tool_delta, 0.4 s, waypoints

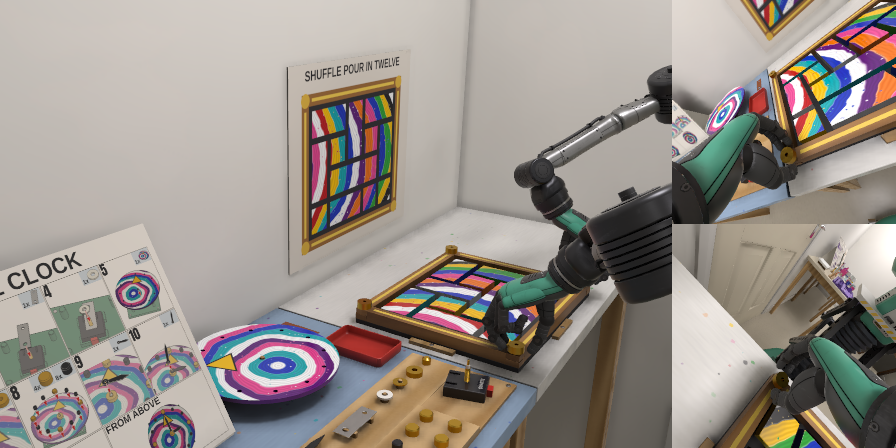R 479 529 1301, 3 100 -1, 95 -3 -32, 30, tips 15 24 124, 24 69 125, 6 69 125, -10 40 66, -21 39 59. L 287 528 1018, -3 100 2, 89 3 -45, 30, tips 15 -25 125, 24 -69 126, 6 -69 125, -10 -40 66, -22 -39 59. Base. Camera 574, 0 32 95, 100 -1 0

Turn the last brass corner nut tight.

R500499500500503430501i500500500m500500501r500500500l500500499 L500499500501497429499t500500500i500500500m500500500r500500500l500500500 B500500500
